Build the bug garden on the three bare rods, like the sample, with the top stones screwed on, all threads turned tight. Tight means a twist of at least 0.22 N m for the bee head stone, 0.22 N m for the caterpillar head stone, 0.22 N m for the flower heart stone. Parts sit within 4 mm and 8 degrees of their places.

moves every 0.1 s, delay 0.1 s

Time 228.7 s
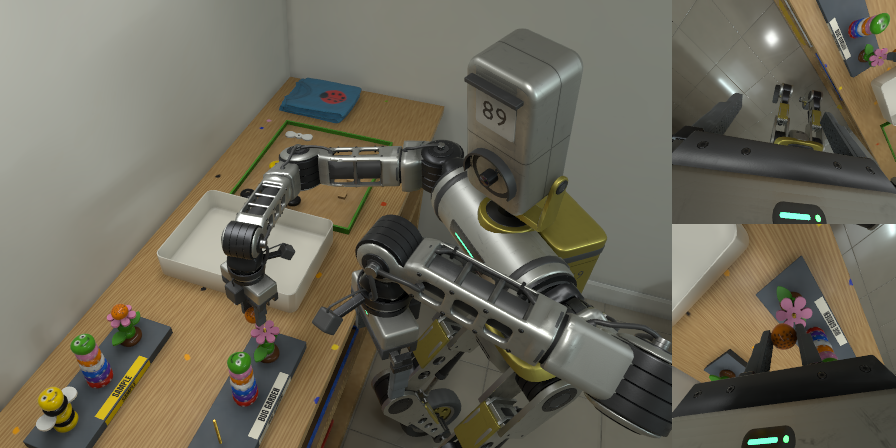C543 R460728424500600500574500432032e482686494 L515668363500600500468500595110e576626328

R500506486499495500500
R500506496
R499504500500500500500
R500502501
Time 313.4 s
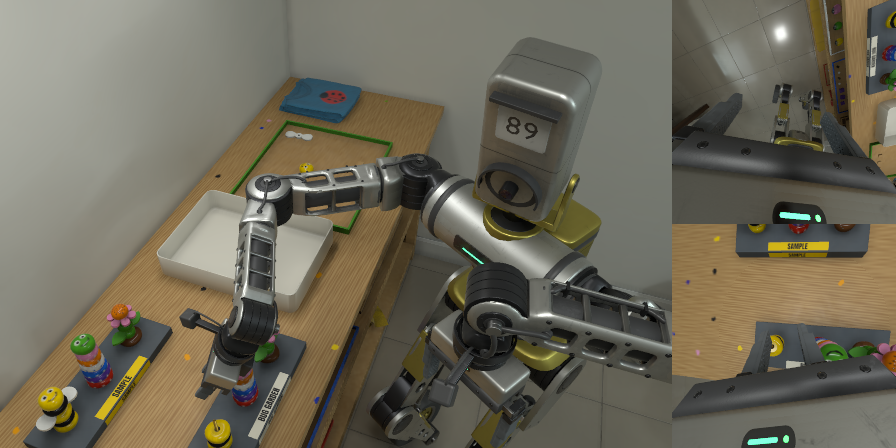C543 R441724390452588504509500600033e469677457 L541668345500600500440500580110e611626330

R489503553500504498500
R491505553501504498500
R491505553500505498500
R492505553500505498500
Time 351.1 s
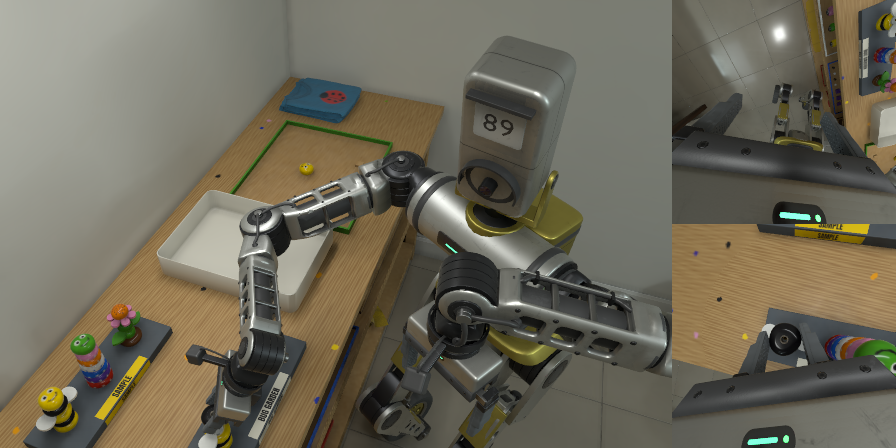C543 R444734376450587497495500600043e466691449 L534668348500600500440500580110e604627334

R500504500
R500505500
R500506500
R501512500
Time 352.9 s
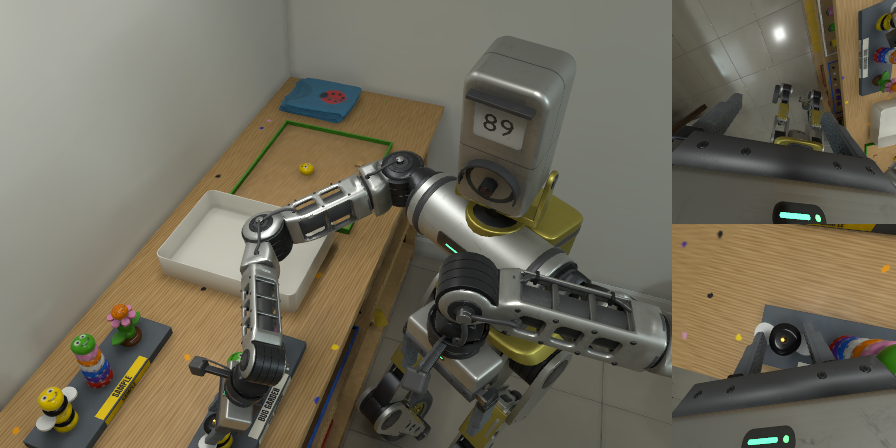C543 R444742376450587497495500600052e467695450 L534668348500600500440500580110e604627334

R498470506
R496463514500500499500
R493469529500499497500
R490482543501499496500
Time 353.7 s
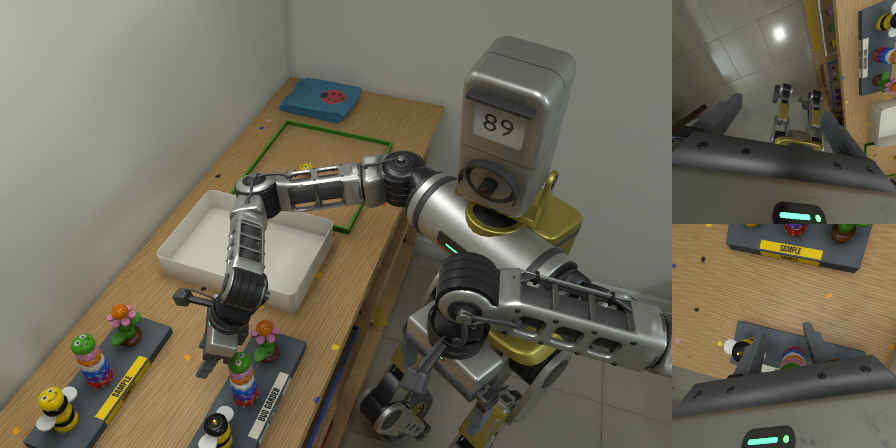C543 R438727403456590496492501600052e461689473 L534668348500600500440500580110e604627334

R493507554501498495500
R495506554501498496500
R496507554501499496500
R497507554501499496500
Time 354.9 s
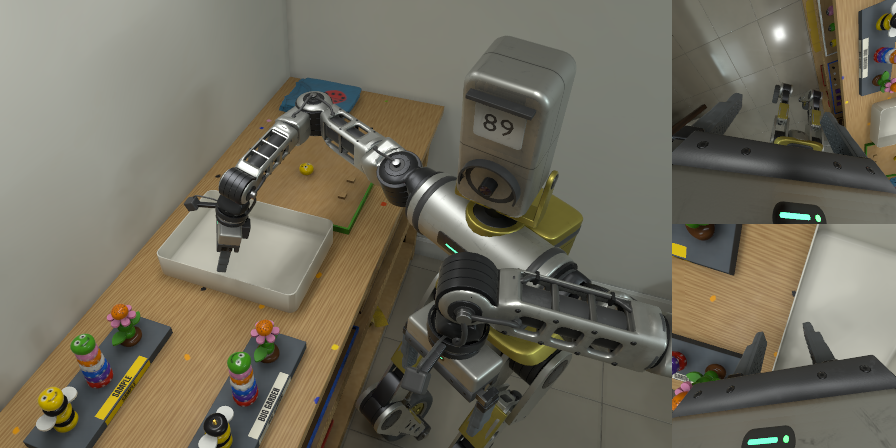C543 R436735474473596496485500599052e489678535 L534668348500600500440500580110e604627334

R509506554501499496500
R510506554500499496500
R512506554501498496500
R513505553501498497500
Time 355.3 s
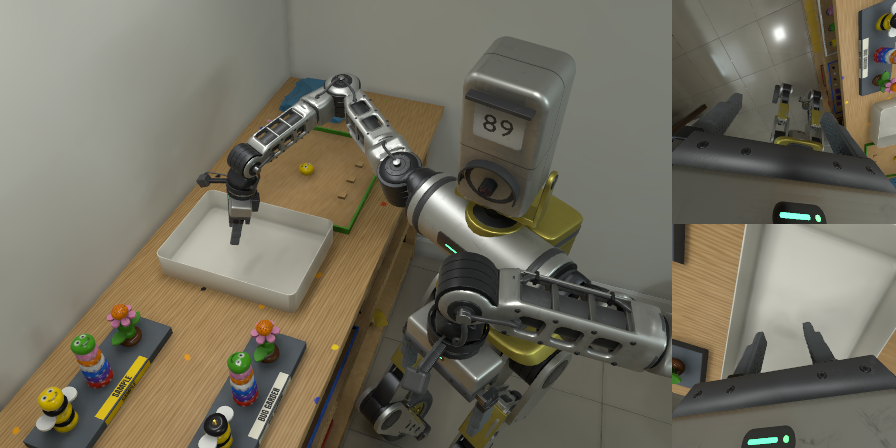C543 R440738498478598496483500599052e505671544 L534668348500600500440500580110e604627334

R514505552501499497500
R515506553501499496500e527495506
R516506552501498496500
R517506552501498497500
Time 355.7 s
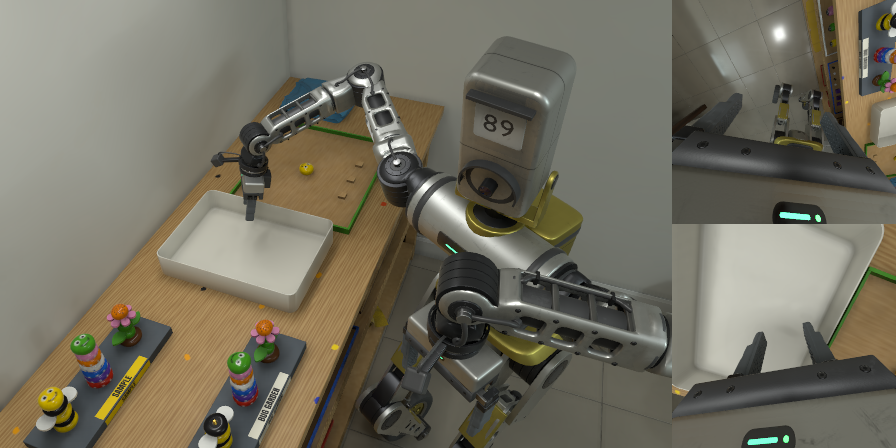C543 R447740522484599497481500598052e519667548 L534668348500600500440500580110e604627334

R519506552501499497500
R520506551501499496500
R521506550501498496500e518503502
R523506550501498497500
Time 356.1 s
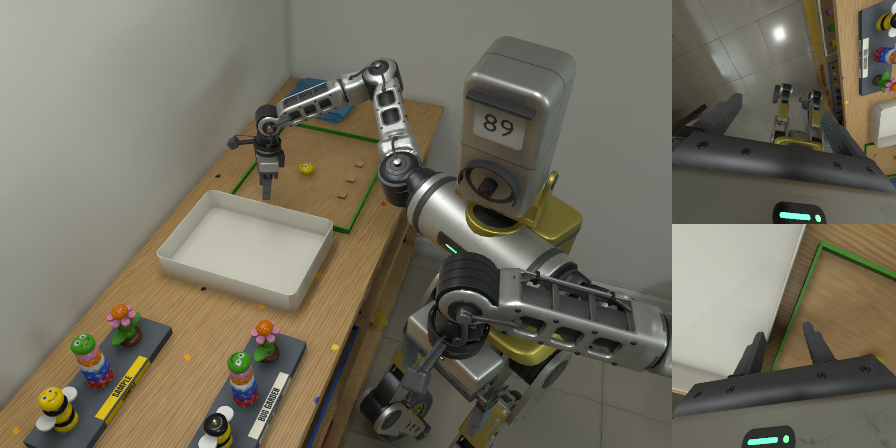C543 R455743544489599497479500598052e529665549 L534668348500600500440500580110e604627334

R525506549501499497500
R525506549502499496500
R526506548501498496500e508506501
R527507548501498496500e507508501
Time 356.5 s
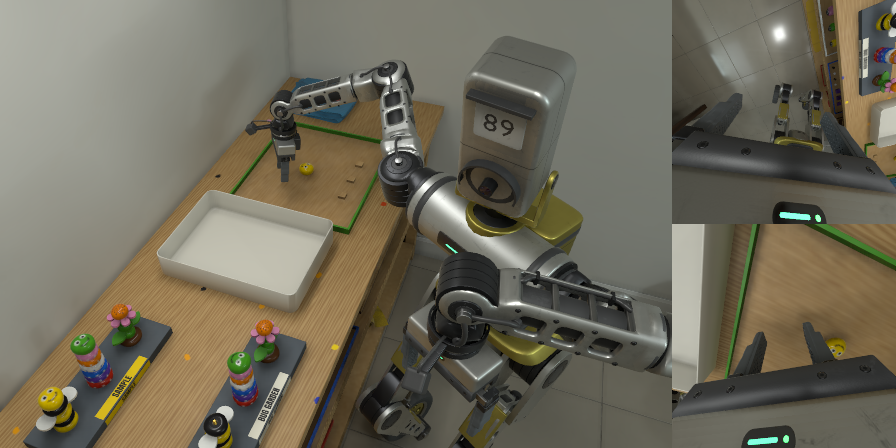C543 R466745566494600499477500597052e535666550 L534668348500600500440500580110e604627334

R528507547501499496500e504509501
R527509544501499497500
R520514533501499498500
R512518520501499498500
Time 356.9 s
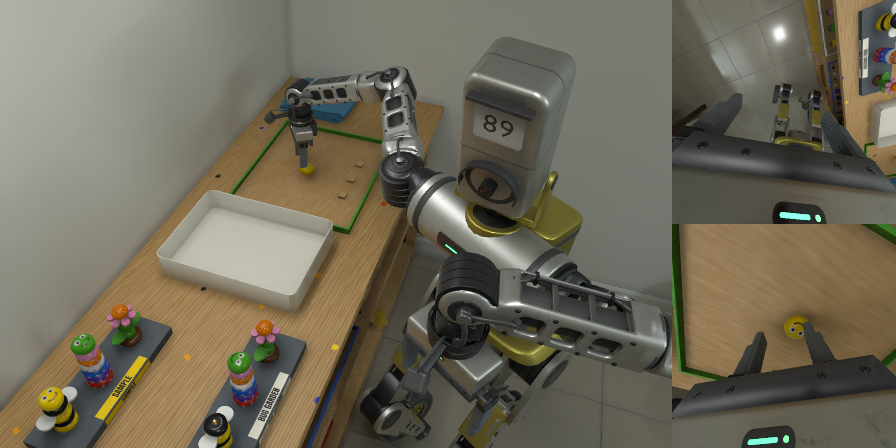C543 R478749586499600499475501597052e537670550 L534668348500600500440500580110e604627334

R505515509
R501510503
hold
R500502499
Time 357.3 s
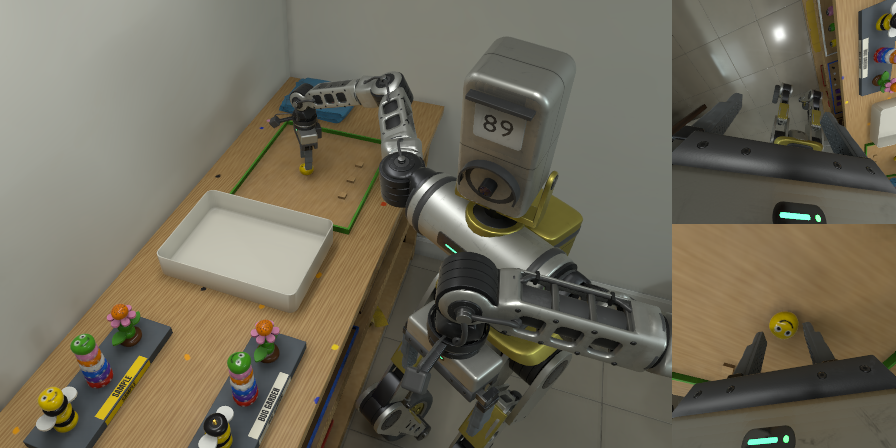C543 R480755589500600499474501597052e535674551 L534668348500600500440500580110e604627334

hold
R500500500
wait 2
R500504500
R500509500
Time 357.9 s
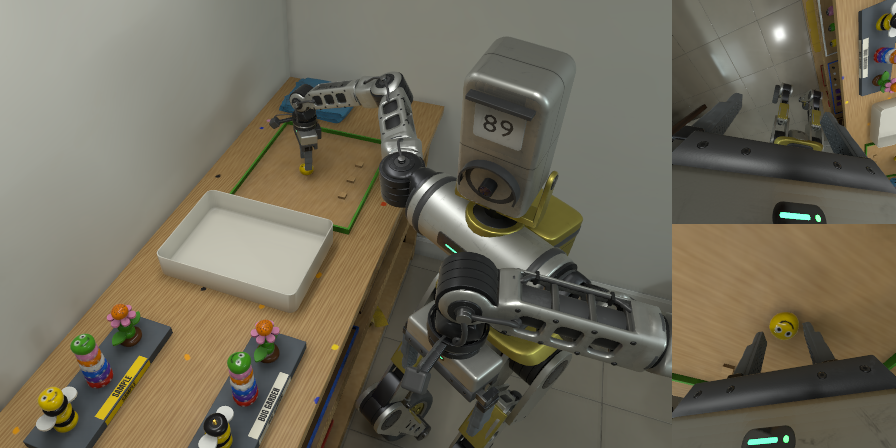C543 R480755589500600500474500597052e535674551 L534668348500600500440500580110e604627334

R499513500
R499514500
R500511500
R500507500
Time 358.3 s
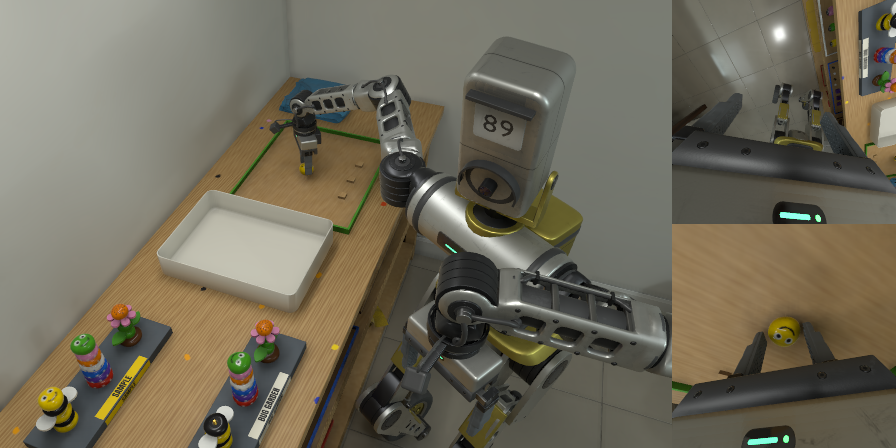C543 R480760589500600500474501597052e533677551 L534668348500600500440500580110e604627334

R500504500
hold
hold
R500499500500500500492
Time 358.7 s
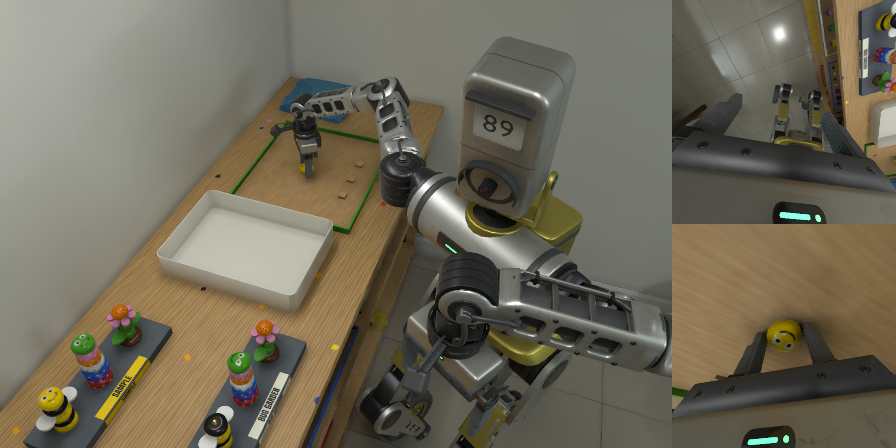C543 R480762589500600500474500597052e533678551 L534668348500600500440500580110e604627334

hold
R500500500
R500500500500500500492
hold
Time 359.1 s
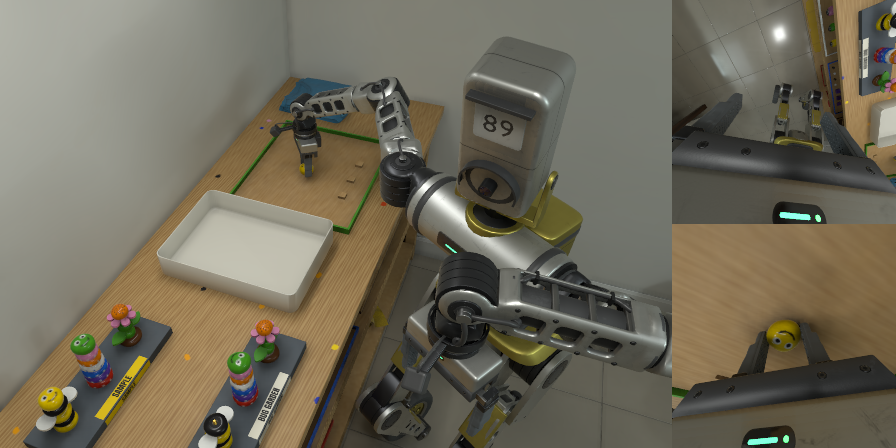C543 R480762589500600500474500597045e533677551 L534668348500600500440500580110e604627334

R500500500500500500492
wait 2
R500493500
R499485498501499500500
R494479485500494500500e509488499
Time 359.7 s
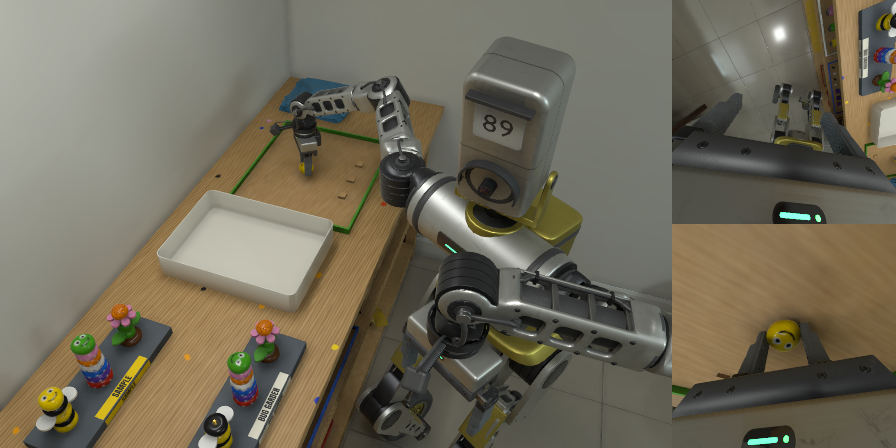C543 R480760589500600500474500597044e533677551 L534668349500600500440500580110e604627334

R488476470500489500500
R484478459500485500500
R482483453500482500500
R482485451499482500500e498491499
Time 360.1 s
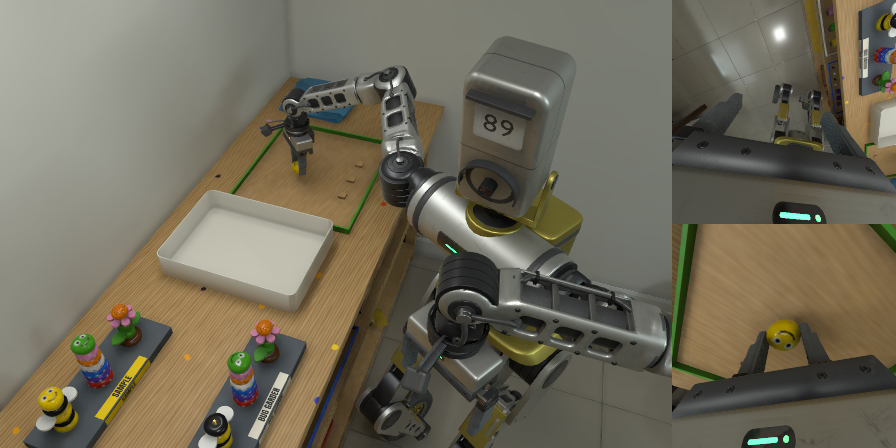C543 R474751575500600501457499590044e536670550 L534668348500600500440500580110e604627334

R482486451499482500500e496494499
R482486451500482500500e493494499
R482487450500482500500e489495499
R483488449499482500500e486496499
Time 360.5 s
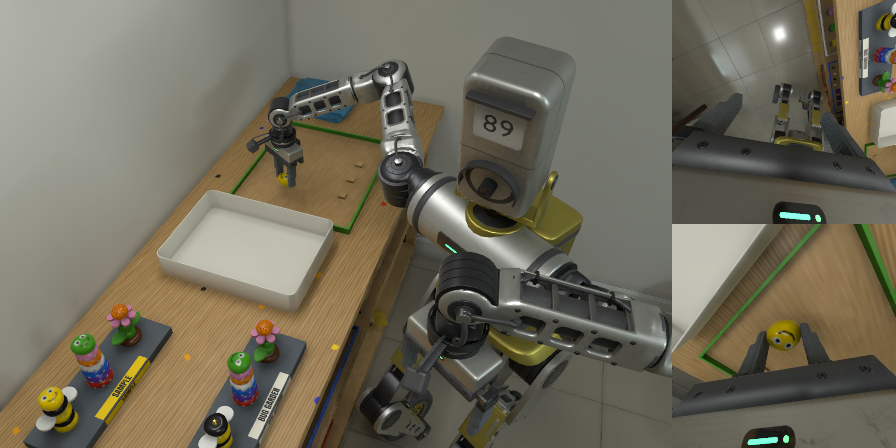C543 R466744554500600501434499575044e535666550 L534668348500600500440500580110e604627334

R483490448499482500500e481500499
R484492449500482500500e479502499
R485494449500482500500e476504498
R485494448499483500500e473506497
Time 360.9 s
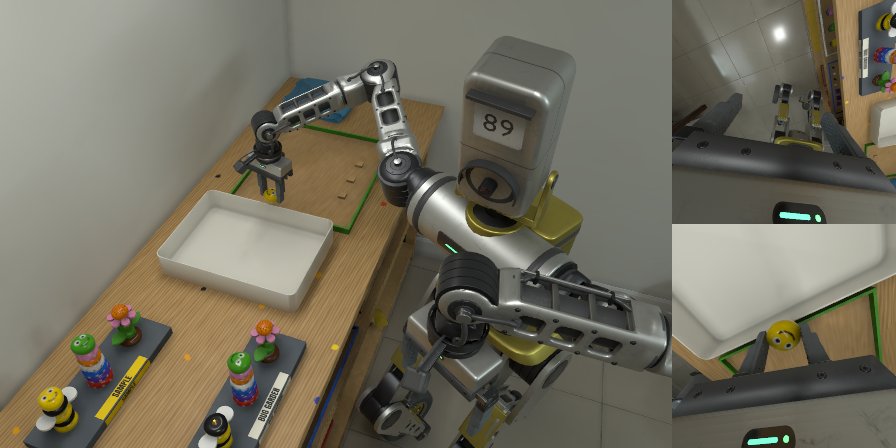C543 R459740531500600501416500554044e527665549 L534668349500600500440500580110e604627334

R485494448499483500500e469508495
R486494447500482500500e466509493
R487495447500482500500e464512491
R487495448500482500500
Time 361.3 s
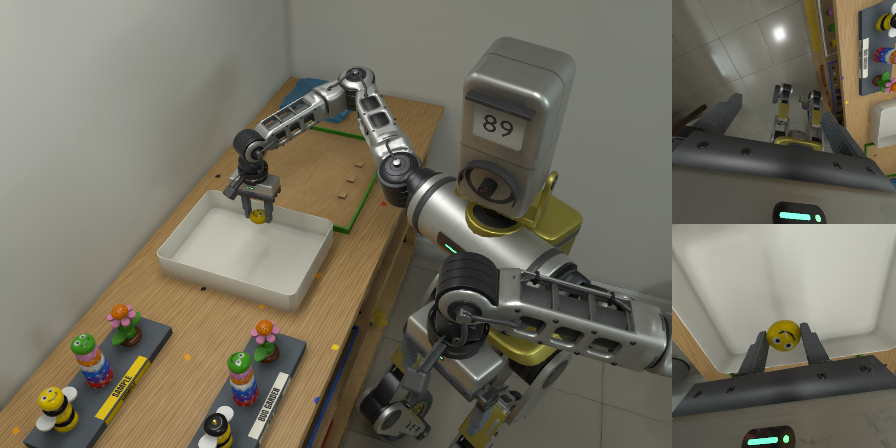C543 R453738508500600500404500529044e514668547 L534668348500600500440500580110e604627334

R487494448500483500500
R489494447500483500500
R489494447499482500500
R489495447499482500500
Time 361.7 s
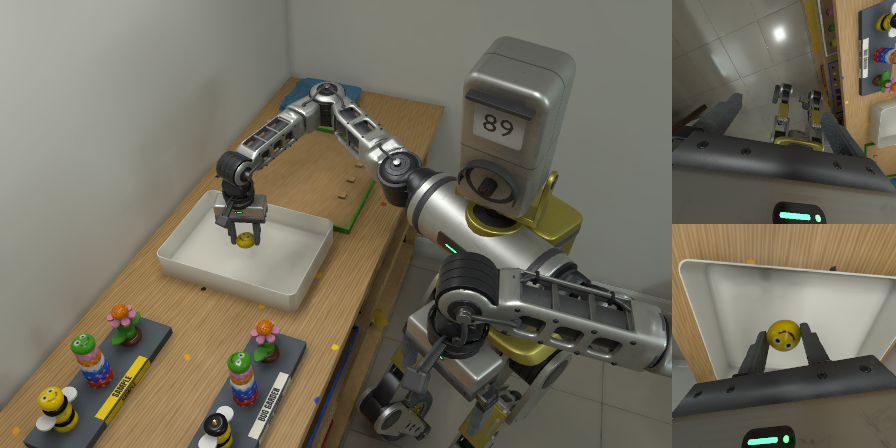C543 R448735484500600501400500502044e496675540 L534668348500600500440500580110e604627334

R490495446500483500500
R491494446500483500500
R492494446500482500500
R492494447500482501500e469509458
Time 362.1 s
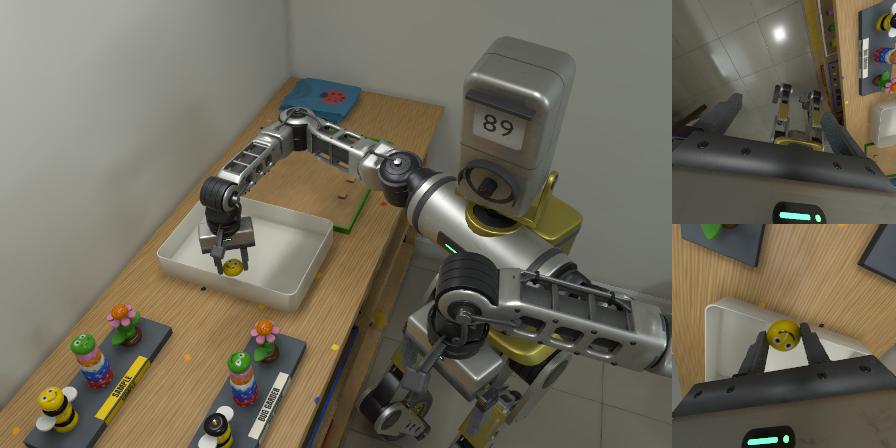C543 R443733461500600501403501476044e479682526 L534668348500600500440500580110e604627334

R493495447499482501500
R493494446499482500500
R494495446500482500500
R495494446500482500500
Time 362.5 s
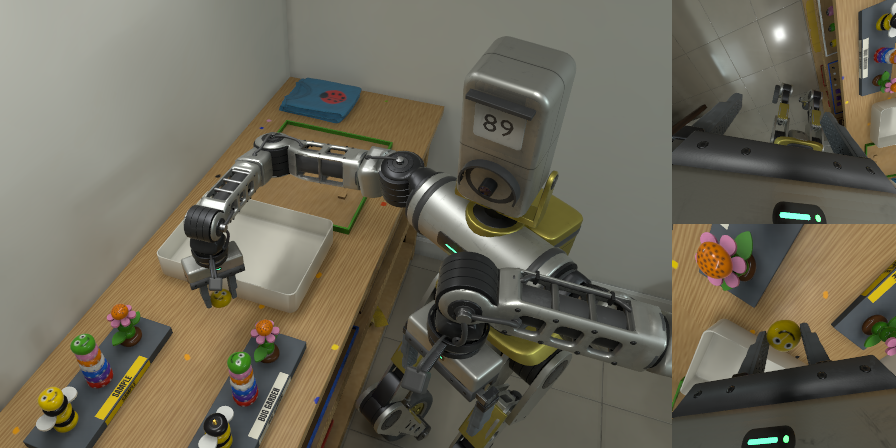C543 R440731437500600500413500450044e467686506 L534668349500600500440500580110e604627334

R496494446500482500500
R496494446500482501500
R496495446499482501500
R497494446499482500500
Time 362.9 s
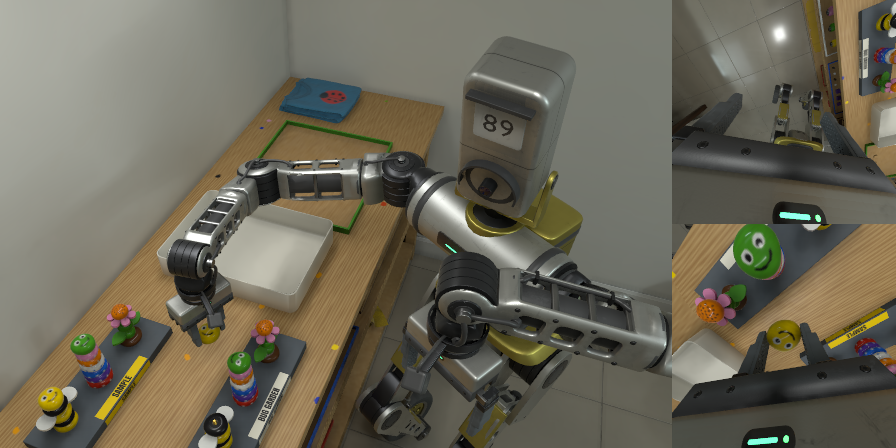C543 R438728413500600501430501428044e461687483 L534668348500600500440500580110e604627334

R497495446499482500500
R498499446499482501500
R499504448499483501500
R499508458500486501500
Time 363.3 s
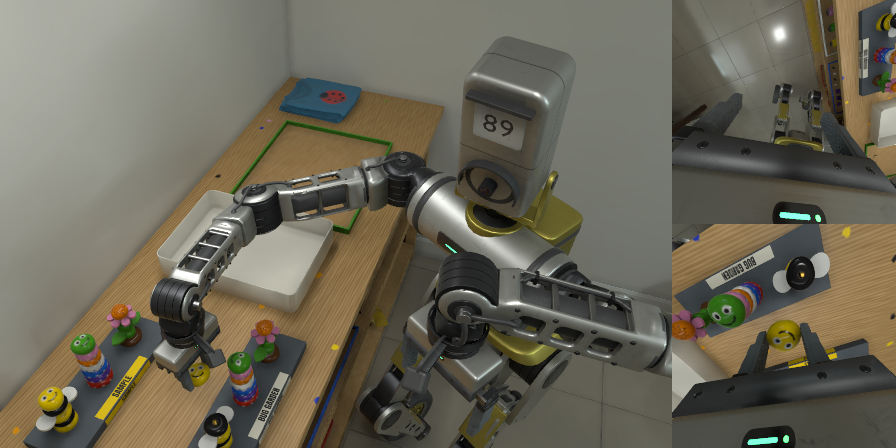C543 R438727389500600500453500412044e462684459 L534668348500600500440500580110e604627334

R499510471500490501500
R499509486499495500500
R499507496
R499504500
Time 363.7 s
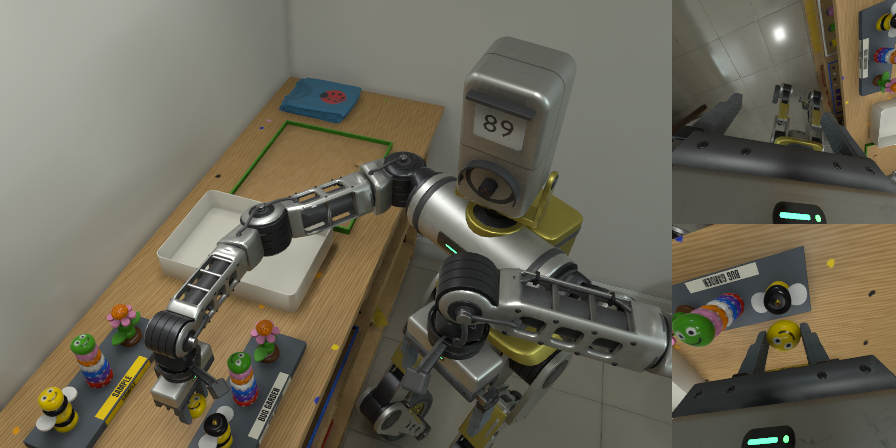C543 R437731379500600500464500407044e468683444 L534668348500600500440500580110e604627334

hold
hold
R500500500
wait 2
R505501499
R511501497
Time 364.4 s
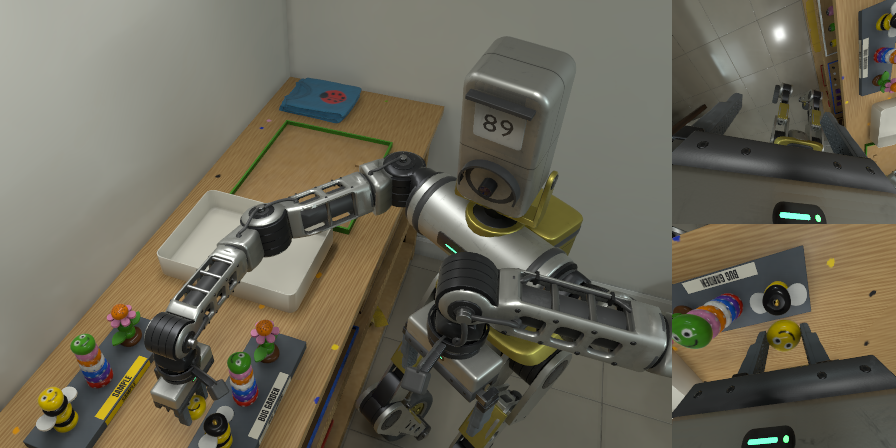C543 R437732379500600500464500407044e468684444 L534668348500600500440500580110e604627334

R515502495
R517503495
R514504496
R509504497
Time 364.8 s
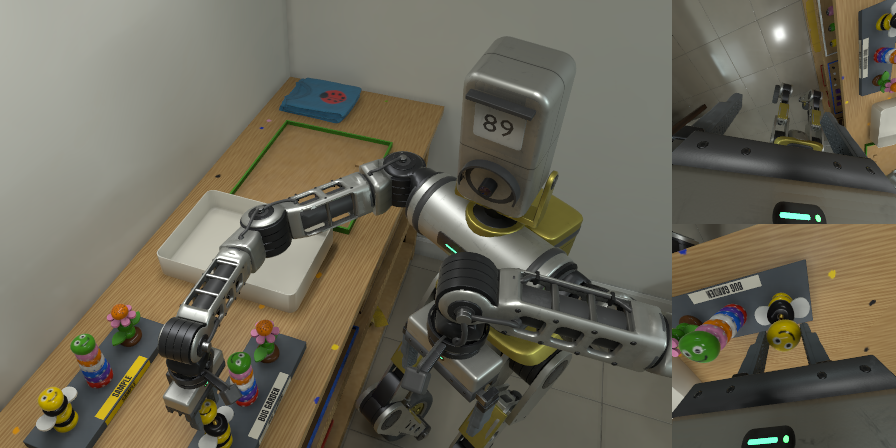C543 R443733377500600500464500407044e468685445 L534668348500600500440500580110e604627334

R505504498
R503504499
R501503500
R500503500
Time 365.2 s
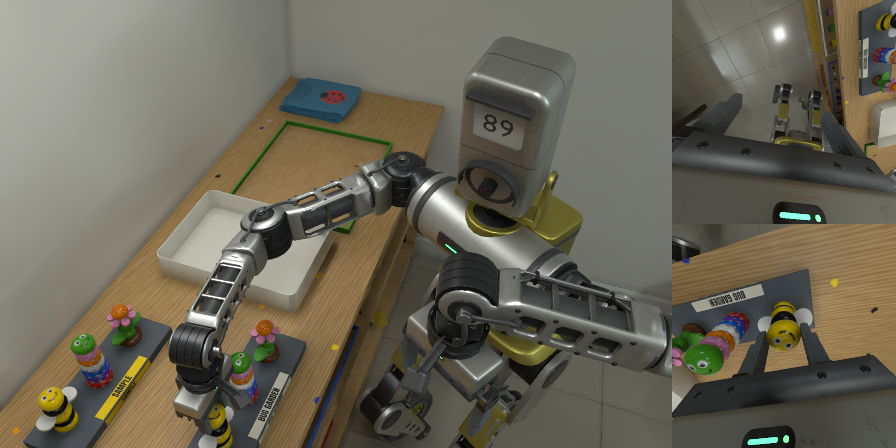C543 R446735376500600500464500407044e468686445 L534668348500600500440500580110e604627334

R499503500
R500503500
R500504500
R500504500
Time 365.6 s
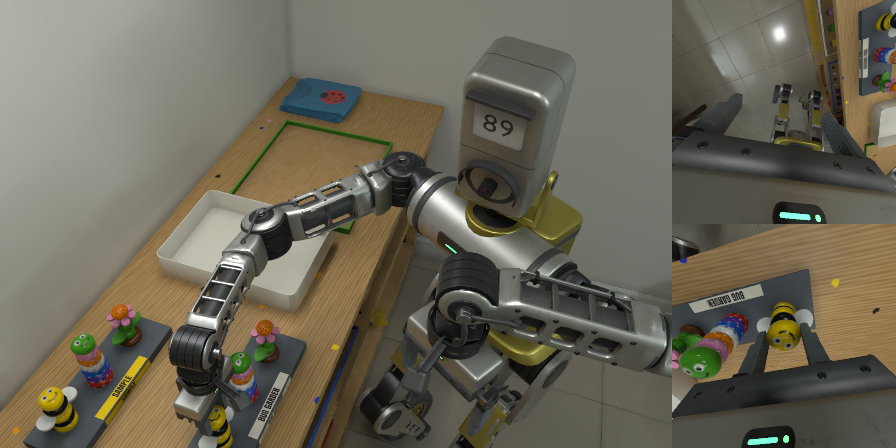C543 R446736376500600500464500407044e468687445 L534668348500600500440500580110e604627334

hold
hold
hold
R501502501500516500500
R501502501500533500500
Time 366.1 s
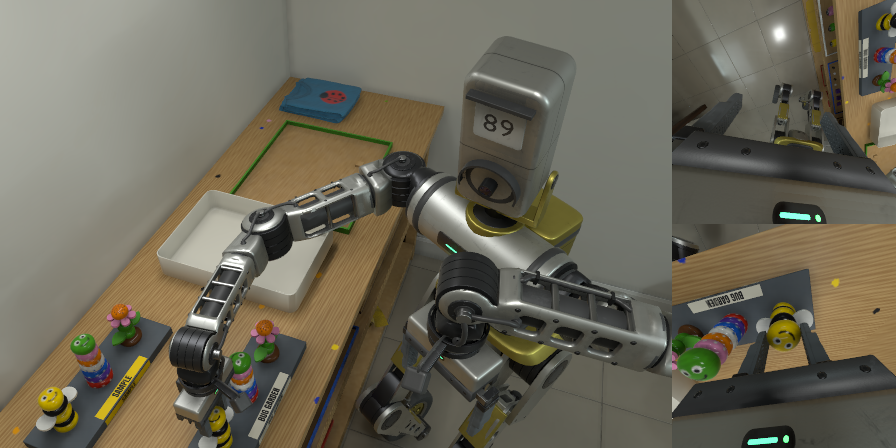C543 R446737376500600500464500407044e468687445 L534668349500600500440500580110e604627334

R501502501500545500500
R501502501500551499500
R501502501500554499500
R501502501500556500500
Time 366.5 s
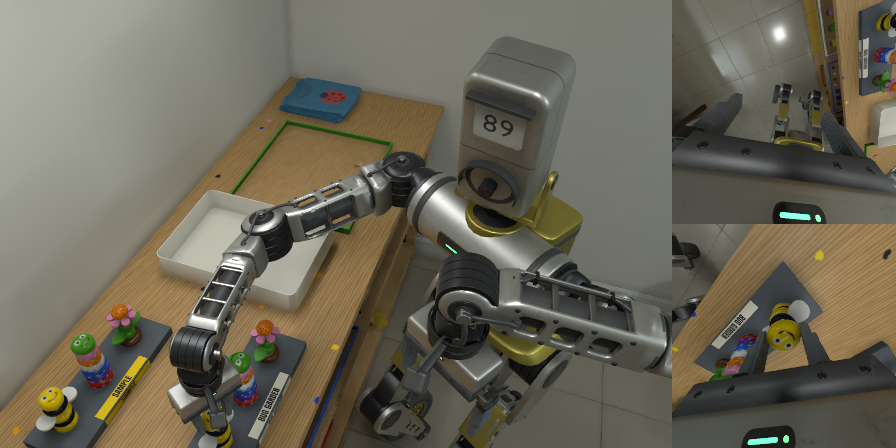C543 R446737376500600500417500445044e468688445 L534668348500600500440500580110e604627334

R501502501501556500500
R501502501501555499500
R501502501500555499500
R501502501500556499500
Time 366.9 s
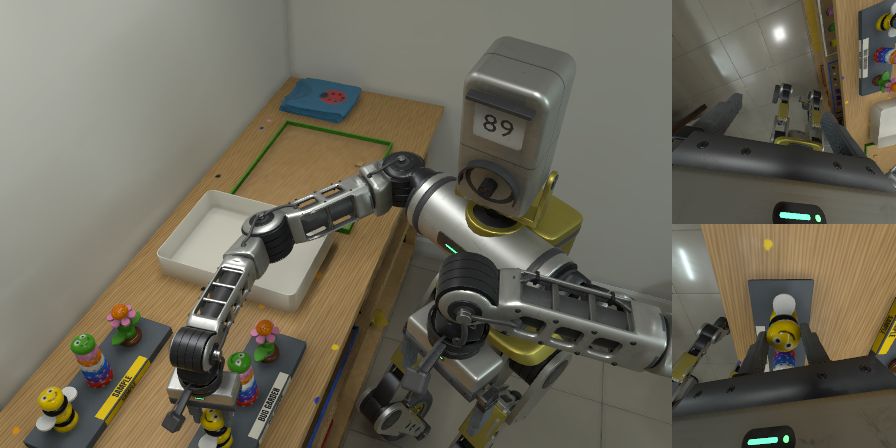C543 R446737376500600500403500524044e468689444 L534668348500600500440500580110e604627334

R501502501500556499500
R501502501500555499500
R502502501500555499500e502509498
R502502501500556499500
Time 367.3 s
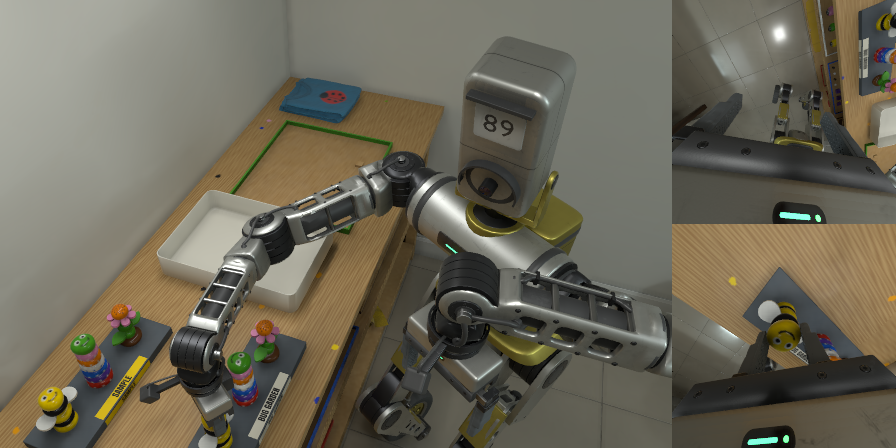C543 R446737376499600500452500588044e468690444 L534668348500600500440500580110e604627334

R502502500500556499500
R502502500500555499500
R501502500499555499500
R501502500499555499500
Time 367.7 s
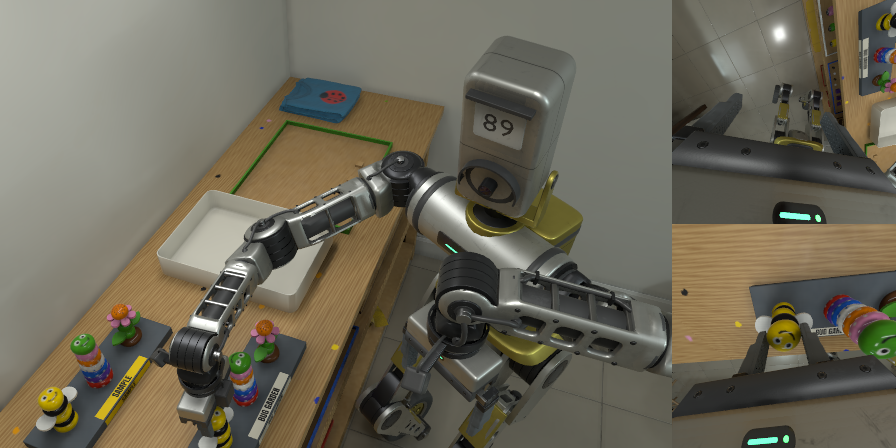C543 R446737376499600500532500595044e469692443 L534668349500600500440500580110e604627334

R501502500500555500500
R501501500500554500500
R501501500500549500500
R501501500500540500500
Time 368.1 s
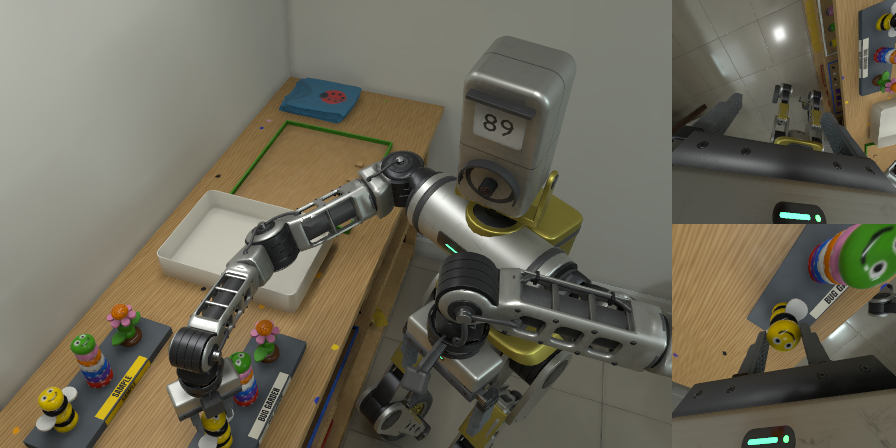C543 R446737376500600500591500541044e470694443 L534668348500600500440500580110e604627334

R501501500500523500500
R501501500500508500500
hold
hold
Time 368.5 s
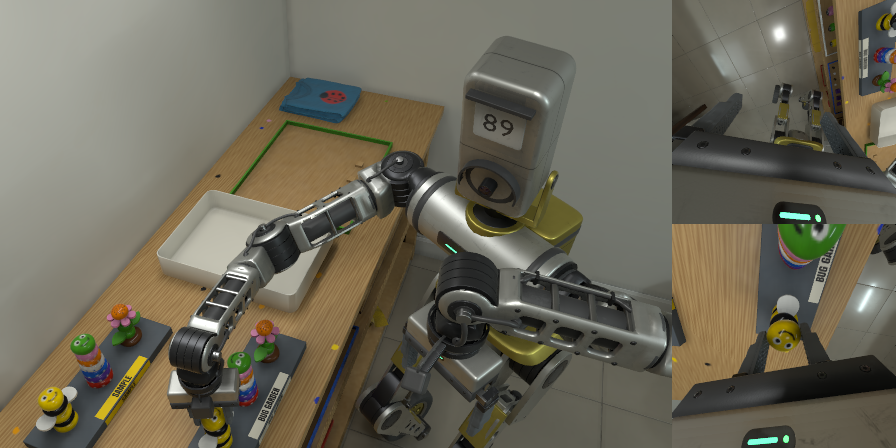C543 R446737376500600500600500504044e470695443 L534668348500600500440500580110e604627334

R501502500500499500510
R501502500500499500508
hold
hold
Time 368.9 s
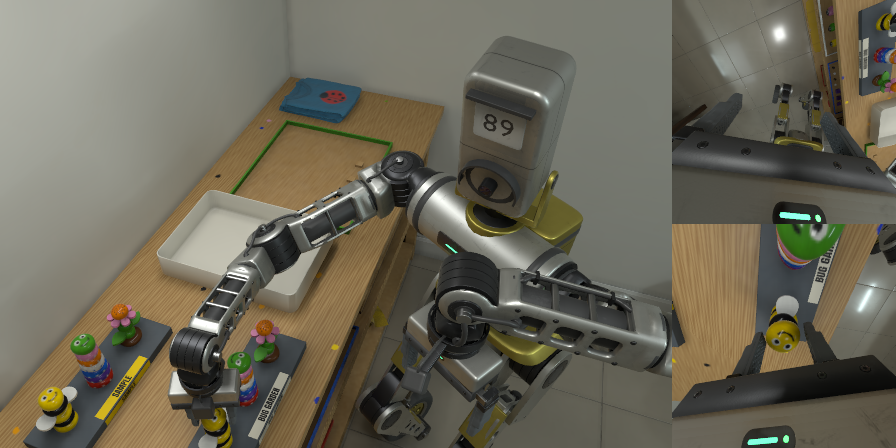C543 R446737376500600500600500504052e470695443 L534668348500600500440500580110e604627334

R500499500500499500500
R500499500500493500500
R500499500500484500500
R500499500500473500500
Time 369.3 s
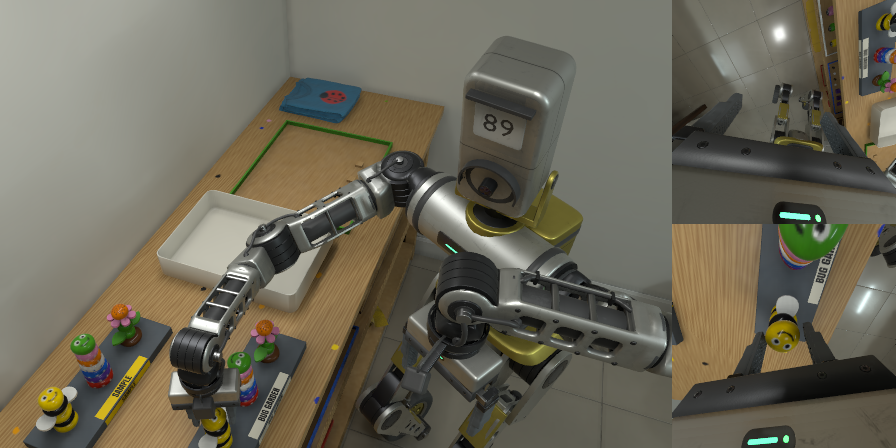C543 R446737376500600500600500509052e470695443 L534668348500600500440500580110e604627334

R500500500499465500500
R500500500499456500500
R499500500500449500500
R499499500500446500500
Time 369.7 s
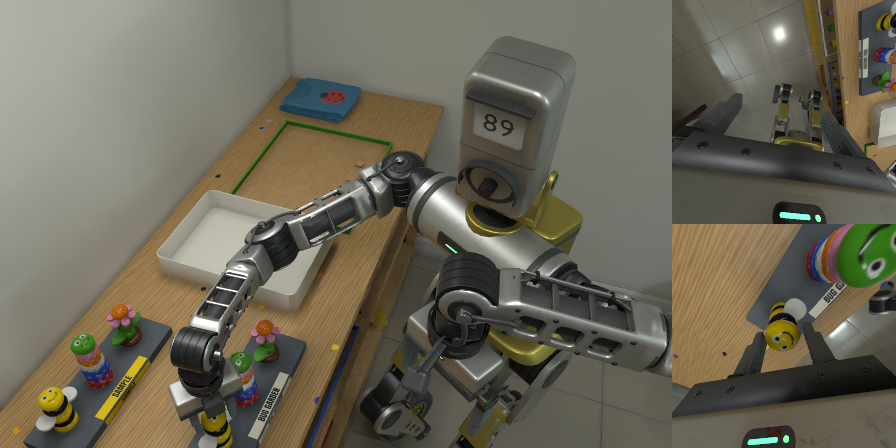C543 R446737376500600500582500557052e469694444 L534668349500600500440500580110e604627334

R500500500500445500500
R500500500500445500500
R500500500500446500500
R500500500500446500500
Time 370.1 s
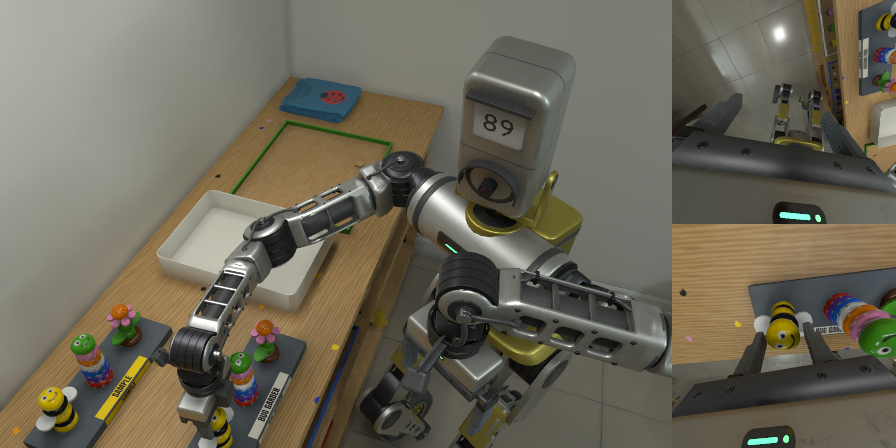C543 R446737376500600500514500599052e469692444 L534668349500600500440500580110e604627334

R500500500500445500500
R500500500500445500500
R500500500500446500500
R500500500500446500500
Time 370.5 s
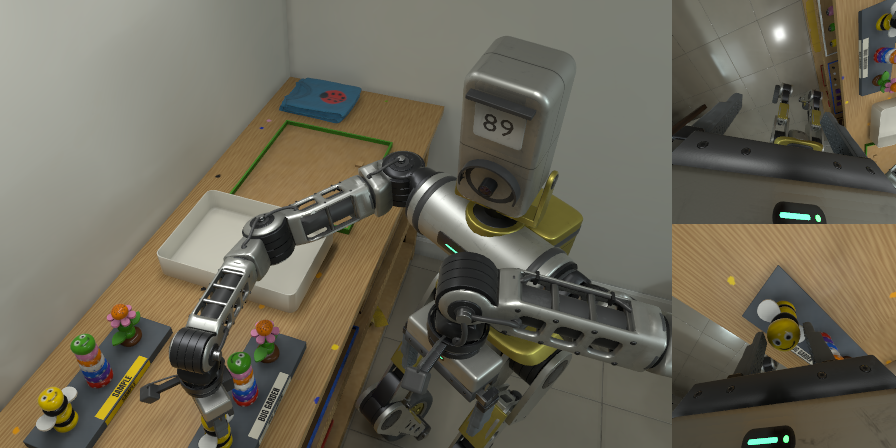C543 R446737376500600500437500577052e468690444 L534668348500600500440500580110e604627334

R500500500500445500500
R500500500500445500500
R500500500499445500500
R500500500499446500500
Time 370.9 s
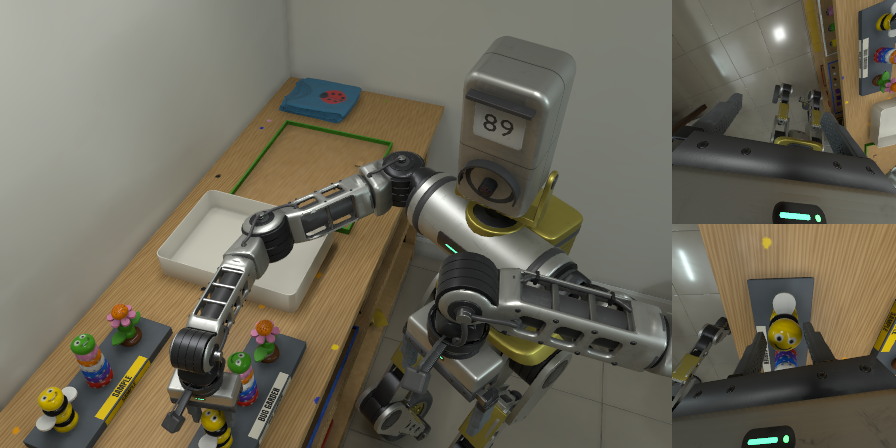C543 R446737376500600501400500506052e468688444 L534668348500600500440500580110e604627334

R500500500500446500500e500501499
R500500500501445500500
R500500500500445500500
R500499500500445500500
